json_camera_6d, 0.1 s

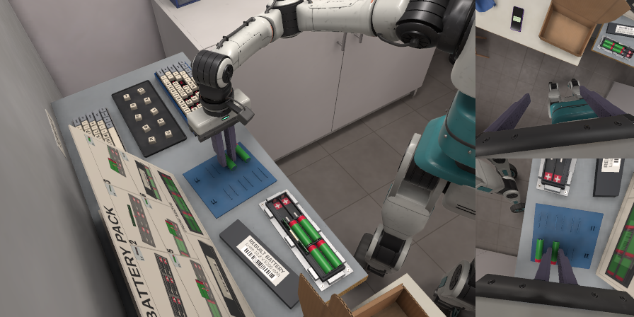R -26 -2 909, 8 63 77, -82 48 -30, 16. L 500 18 444, 8 63 77, -85 -36 38, 128. Base. Camera 719, -8 -63 -77
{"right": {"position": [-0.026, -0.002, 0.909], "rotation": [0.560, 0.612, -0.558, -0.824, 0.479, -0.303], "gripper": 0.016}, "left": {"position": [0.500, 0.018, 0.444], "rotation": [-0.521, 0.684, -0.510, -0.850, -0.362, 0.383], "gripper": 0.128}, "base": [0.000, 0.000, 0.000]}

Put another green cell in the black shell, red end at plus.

{"right": {"position": [-0.026, -0.002, 0.909], "rotation": [0.561, 0.612, -0.558, -0.824, 0.478, -0.304], "gripper": 0.010}, "left": {"position": [0.500, 0.018, 0.444], "rotation": [-0.521, 0.684, -0.510, -0.850, -0.362, 0.383], "gripper": 0.128}, "base": [0.000, 0.000, 0.000]}
